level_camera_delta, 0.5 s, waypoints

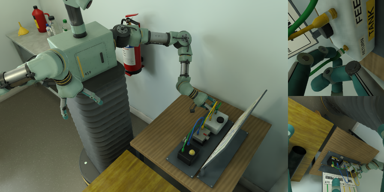R -281 613 627, 8 96 26, 61 -25 75, 142, tips 0 -82 147, 71 41 147, -71 41 147. L 384 999 908, 79 49 -37, -46 87 18, 18, tips 0 -29 102, 10 -2 146, -11 -3 146. Base. Camera 1890, -3 69 72, 100 4 0

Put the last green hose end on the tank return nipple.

R502500500500500500500 L500506500500500501523t500500500i517489498m485491499 B500500500
